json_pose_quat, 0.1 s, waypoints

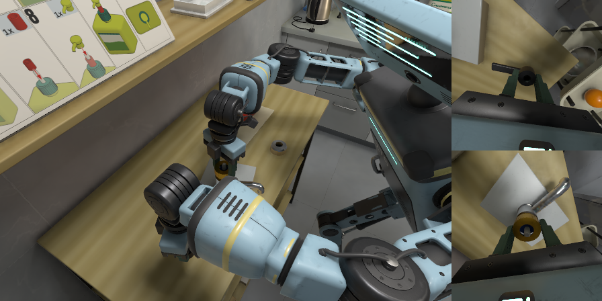R 571 2 127, 0 0 -100, -71 71 0, 52. L 649 236 130, 0 0 -100, 12 99 0, 33. Base. Camera 559 495 698, 1 -70 -71, -100 -2 0
{"right": {"position": [0.571, 0.002, 0.127], "rotation": [0.002, -0.382, 0.924, 0.001], "gripper": 0.052}, "left": {"position": [0.649, 0.236, 0.130], "rotation": [0.001, 0.060, 0.998, 0.001], "gripper": 0.033}, "base": [0.000, 0.000, 0.000]}

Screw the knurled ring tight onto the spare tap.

{"right": {"position": [0.570, 0.001, 0.122], "rotation": [0.002, -0.379, 0.926, 0.001], "gripper": 0.042}, "left": {"rotation": [0.002, 0.061, 0.998, 0.001], "gripper": 0.000}}
